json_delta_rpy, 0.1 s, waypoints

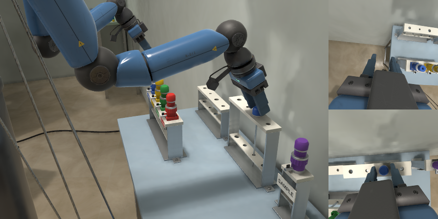R 616 -183 211, 43 5 -90, 10 -99 0, 41. L 430 369 245, 52 -5 -85, -8 -100 1, 41. Base. Camera 192 -887 584, 20 88 -43, 97 -24 -4

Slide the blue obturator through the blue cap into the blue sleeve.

{"right": {"position": {"x": 0.2, "y": 0.0, "z": -8.3}, "rotation": {"roll": -0.1, "pitch": -0.1, "yaw": 0.3}, "grip": 0.01}, "left": {"position": {"x": 0.0, "y": -0.5, "z": 0.1}}, "base": {"forward": 0.3, "left": 0.4, "turn_left": 0.0}}
